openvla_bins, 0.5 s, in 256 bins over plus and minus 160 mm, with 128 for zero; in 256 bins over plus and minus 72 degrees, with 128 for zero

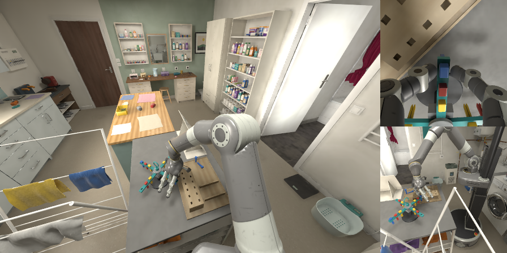R -97 336 822, -6 83 55, -47 46 -75, 20, tips 0 -22 175, 30 115 164, 0 21 178, -30 115 165. Base. Camera 1738, 0 -81 -58

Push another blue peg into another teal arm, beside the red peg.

129 115 119 128 127 129 36 128 127 128 128 131 126 128 129 128 128 130 127 128 128 128
